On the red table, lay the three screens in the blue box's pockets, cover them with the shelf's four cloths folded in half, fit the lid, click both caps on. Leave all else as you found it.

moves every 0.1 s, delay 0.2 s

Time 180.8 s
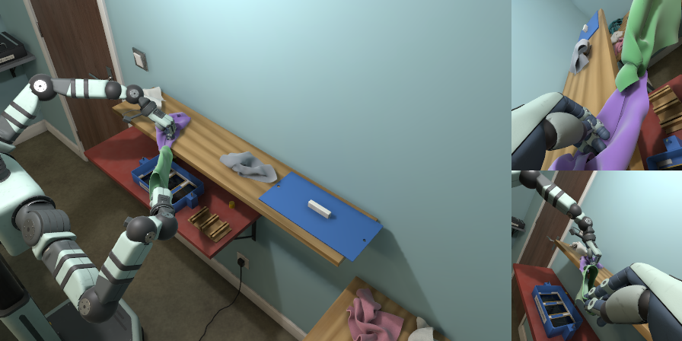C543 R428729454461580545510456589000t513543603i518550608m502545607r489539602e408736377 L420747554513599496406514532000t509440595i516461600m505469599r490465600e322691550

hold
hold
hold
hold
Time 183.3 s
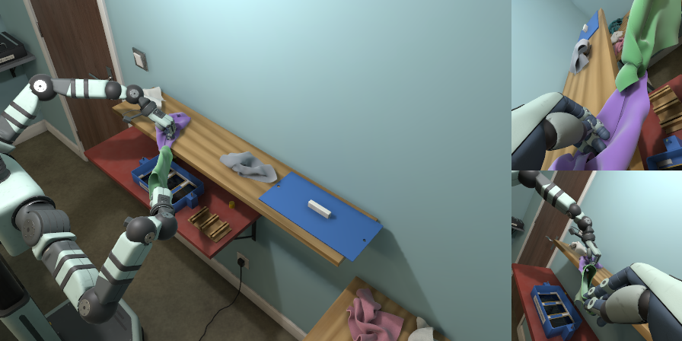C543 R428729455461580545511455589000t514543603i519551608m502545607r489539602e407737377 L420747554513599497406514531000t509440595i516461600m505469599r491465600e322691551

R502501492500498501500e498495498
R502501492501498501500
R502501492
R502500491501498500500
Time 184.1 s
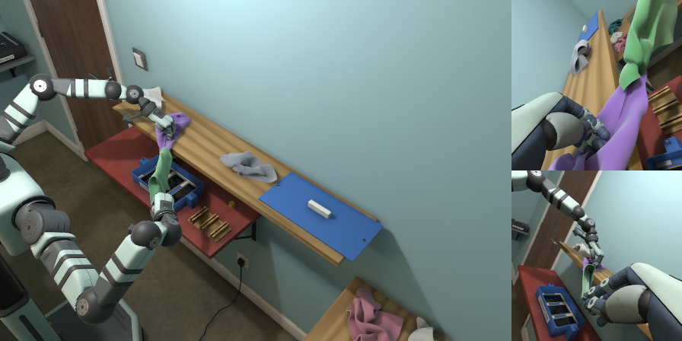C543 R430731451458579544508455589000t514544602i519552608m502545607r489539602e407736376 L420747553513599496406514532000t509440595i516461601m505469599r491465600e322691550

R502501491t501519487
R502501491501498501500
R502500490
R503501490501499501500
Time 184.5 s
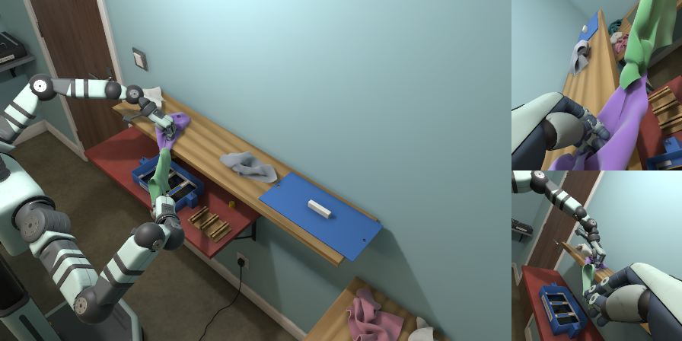C543 R430733449457579543506454589000t516550600i519556608m503541606r489539602e406734375 L420747553513599496406514532000t509440595i516461601m505469599r491466600e322691550

R502501490500498501500t501517488
R502501490500498501500
R502501490
R500500501500500500500 L496521511
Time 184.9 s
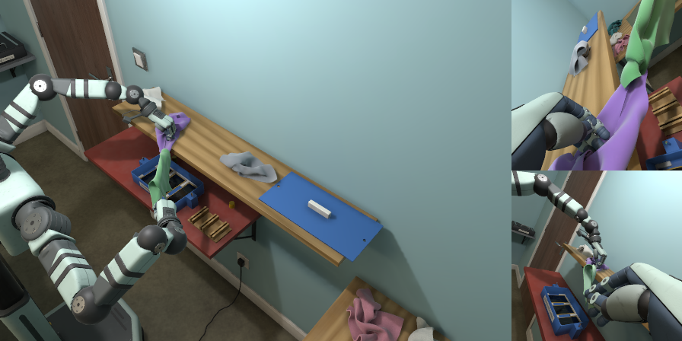C543 R431734447456579543504454588000t516551599i519558609m503542606r489539602e405732374 L420747552513599496406514532000t509440595i516460601m505469599r491465600e322691550

hold
R500498498
hold
hold
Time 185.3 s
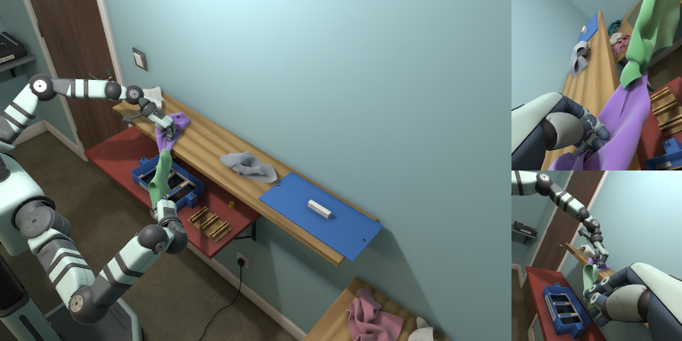C543 R431734448455579543503454589000t516551599i519557609m503542606r489539602e405731374 L420747552513599496406514532000t509440595i516460601m505469599r491465600e322691550

hold
hold
hold
hold
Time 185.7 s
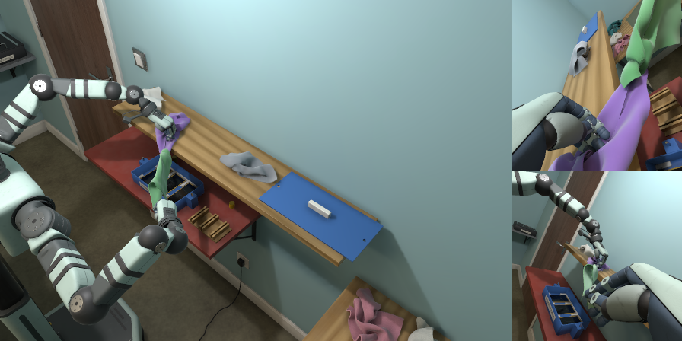C543 R431734448455579543503454589000t516551599i519557609m503542606r489539602e405731374 L420747552513599496406514532000t509440595i516460601m505469599r491465600e322691550

hold
hold
hold
hold
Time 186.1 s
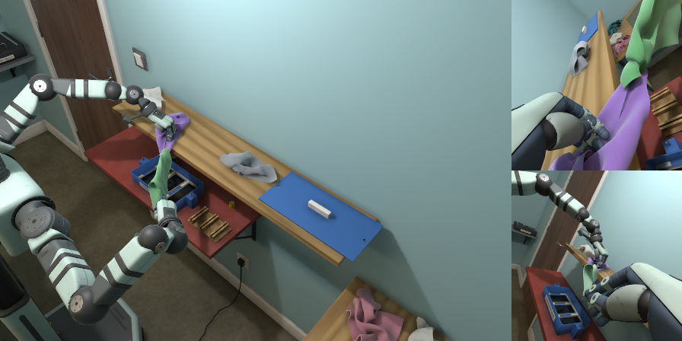C543 R431734448455579543503454589000t516551599i519557609m503542606r489539602e405731374 L420747552513599496406514532000t509440595i516460601m505469599r491465600e322691550

hold
hold
hold
hold
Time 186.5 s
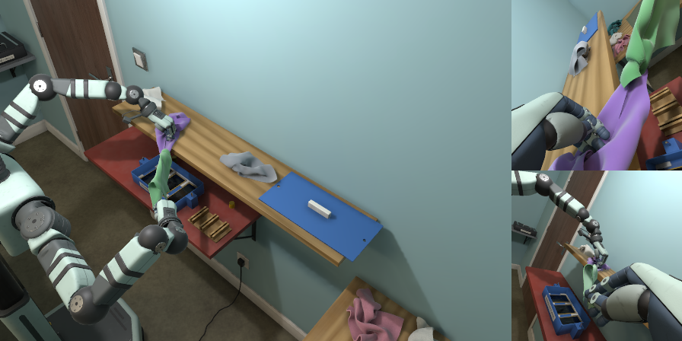C543 R431734448455579543503454589000t516551599i519557609m503542606r489539602e405731374 L420747552513599496406514532000t509440595i516460601m505469599r490465600e322691550

hold
hold
hold
hold
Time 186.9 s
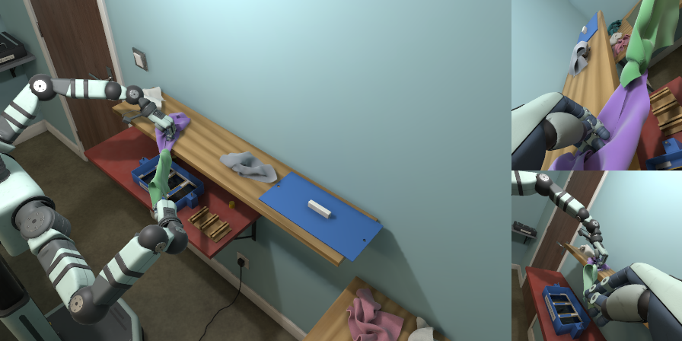C543 R431734448455579543503454589000t516551599i519557609m503542606r489539602e405731374 L420747552513599496406514532000t509440595i516461601m505469599r490465600e322691550

hold
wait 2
R501498499
R501497503499501500500
R500495507499502500500
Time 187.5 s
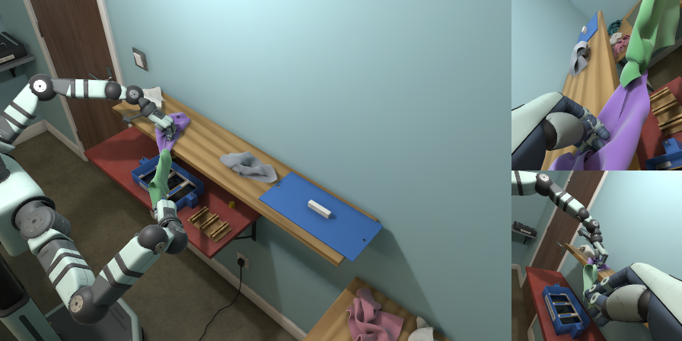C543 R431734448455579543503454589000t516551599i519557609m503542606r489539602e405731374 L420747552513599496406514532000t509440595i516461601m505469599r490465600e322691550

R499494517499503500500m501496498 Lr500501500
R499493525499504500500i496478489
R499492528499504499500t505516489
R499491529499505499500t502489505i499500500m500506503r500503500 L497522506
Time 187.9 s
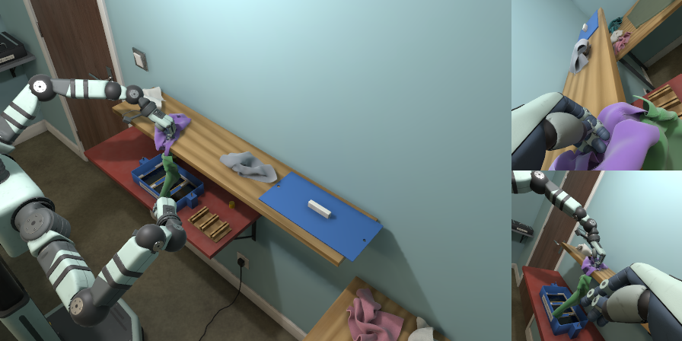C543 R431732450457579544506454589000t511551599i519542605m504534602r489539602e405731374 L420747553513599497406514531000t509440595i516461600m505469599r490465600e322691551

R500491529499505499500 Lr500499501
R502491527499505499500t502491504i499498499
R506490525498505500500t502498501i499493497m500504502
R509490523498505500500t501497502i500494496m499505502
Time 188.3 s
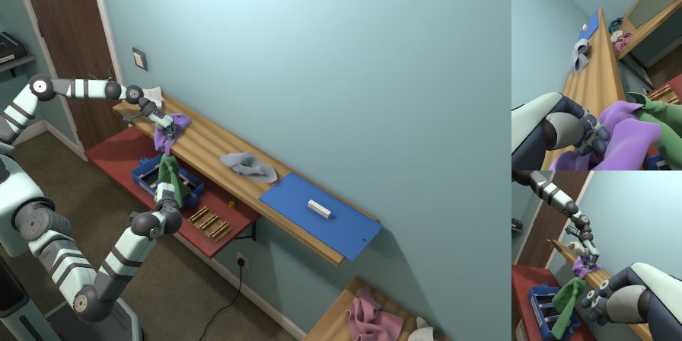C543 R430728461461580545512455589000t511550599i518542605m504535602r489541602e407731376 L420747553514599497406514531000t509440595i516461600m505469599r491466600e322691551

R514490520498504499500t500493505i500498498m499506503
R518489517498504499500t500489505i500501498m499507503
R520489516497504500500t499489505
R521489516497504500500t499485505i500502500m499507503
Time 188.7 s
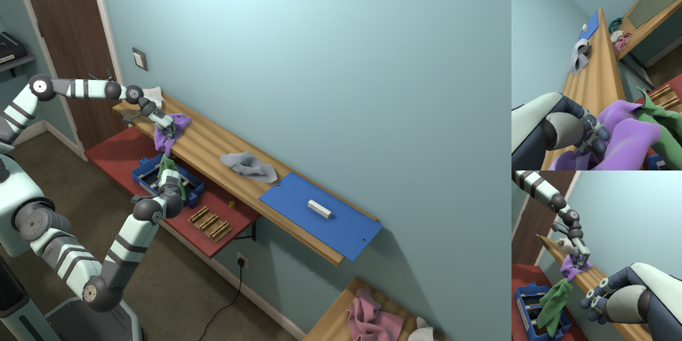C543 R434724470465582546517458589000t512550600i519540604m504535601r489542602e412727382 L420747553514599497406514531000t509440595i516462600m505469599r491466600e322691551

R522488515498504499500t499487505i501501500m499506503
R522488515498504499500
R522489515497504499500t498487505
R521489515497504499500i501501501
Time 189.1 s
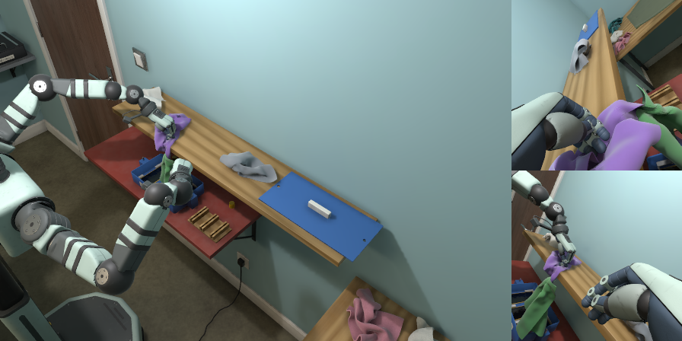C543 R443719475468583545522460589000t512550601i519541603m504536602r489542602e418721390 L420747553514599497406514531000t509440595i516462600m505469599r491466600e322691551

R521489516497503500500e506478522
R522489516497503500500t497488504e503476521
R521490516498504499500i501501501e501478518
R520493518498504499500i501502501e501480520
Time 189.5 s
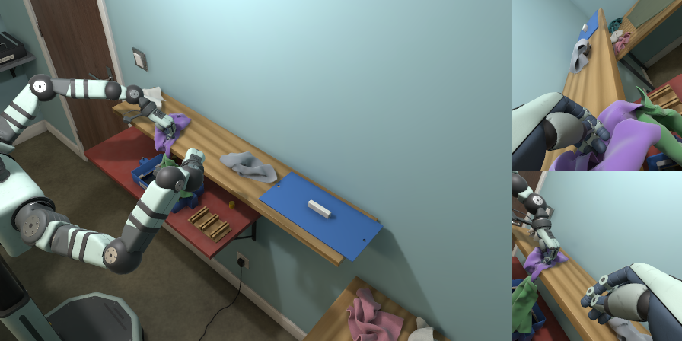C543 R453714481470585543527464589000t512549601i520541603m503537602r489542602e422713400 L420747553513599497406514531000t509440595i516462600m505469599r491466600e322691551

R520496520498503500500t496488504e501482522
R519499522499502500500m499506503e501484523
R519500523499502500500e500486524
R519501523499503500500t496488503
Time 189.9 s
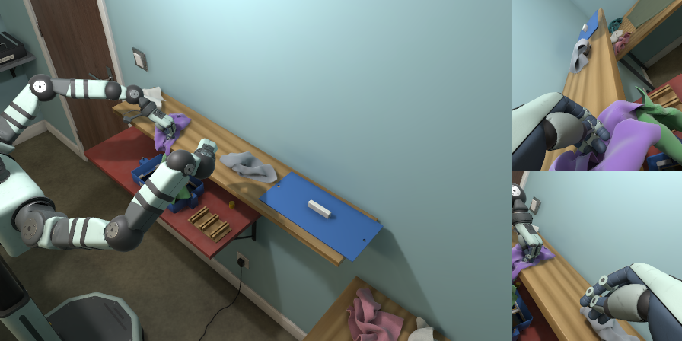C543 R462710487473586542531466589000t513548602i521541604m503537602r489542602e423703410 L420747553513599497406514531000t509440595i516462600m505469599r491466600e322691551

R518501523499503500500
R518502524499502500500i501501501
R519502524499502500500t496492502i501500500m500505502
R519502524499502500500
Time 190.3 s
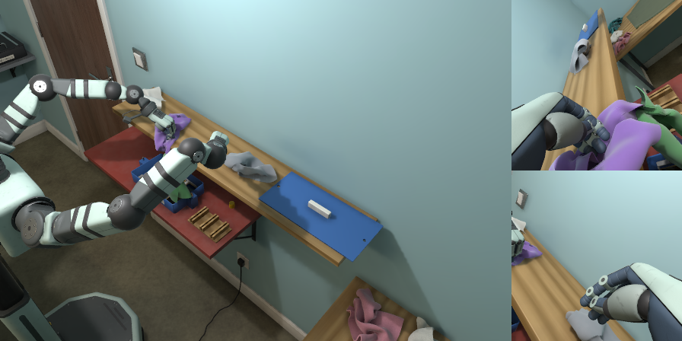C543 R470710496474587542534467588000t513548601i521541604m503537602r489542602e423697422 L420747553513599497406514531000t509440595i516462600m505469599r491466600e322691551

R519501523499502500500
R519501523499503500500
R517501522t495492503
R516501520499502500500
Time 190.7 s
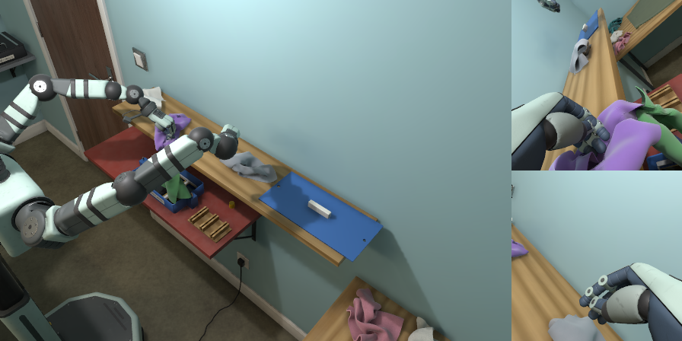C543 R478711505474587542537469588000t513548601i522541603m504537601r489542602e421695440 L420747553513599497406514531000t509440595i516462600m505469599r491466600e322691551

R514501516498502500500e505518512
R508503512e507513495
R502503507e506506492
R500501504e502503496
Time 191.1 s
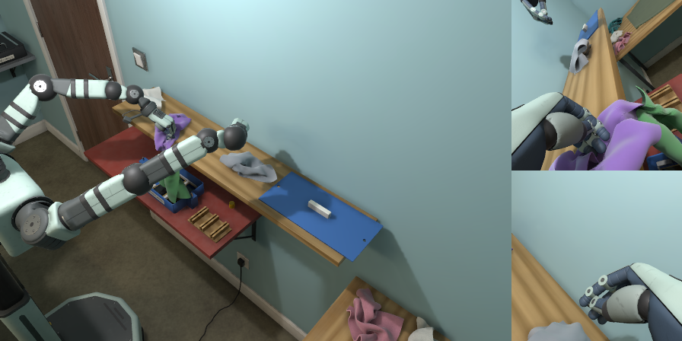C543 R485711513476588540539471587000t513548601i522541603m504537601r489542602e422702452 L420747553513599497406514531000t509440595i516462600m505469599r491466599e322691551

Re501501499
hold
hold
hold
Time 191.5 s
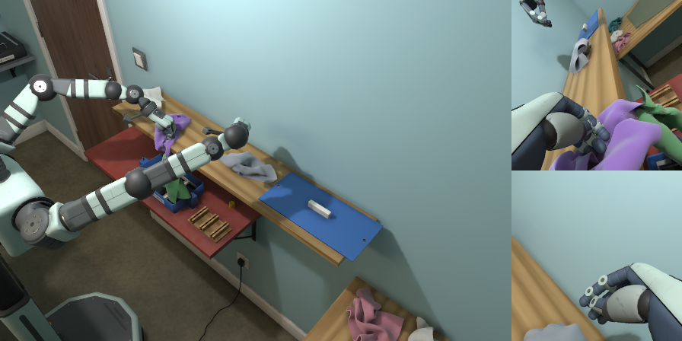C543 R486711514476588541540470587000t513548601i522541603m504537601r489542602e423703450 L420747554513599497406514531000t509440595i516462600m505470599r491466599e322691551

Ri501501500
R500501503i501501501
R500502505
hold
hold
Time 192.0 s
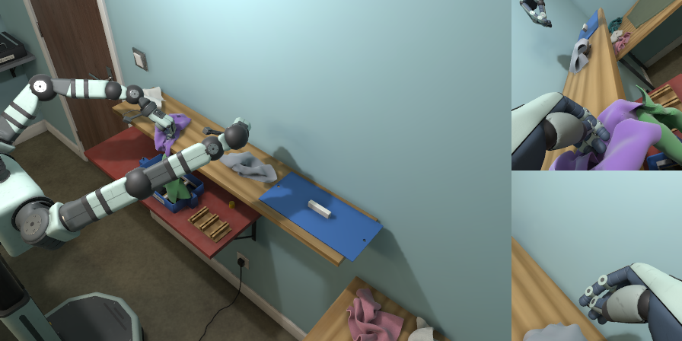C543 R486711514476588541540470587000t513547601i522541604m504537601r489542602e423704450 L420747554513599497406514531000t509440595i516462600m505470599r491466599e322691551

hold
R499501502500500501500t495492502i501499499r500501500e501497494
R498501502t494484504i501506502m499512504r500507501e500493485
R496502499501501502500t494474505i501518503m499521504r499518501e499486472
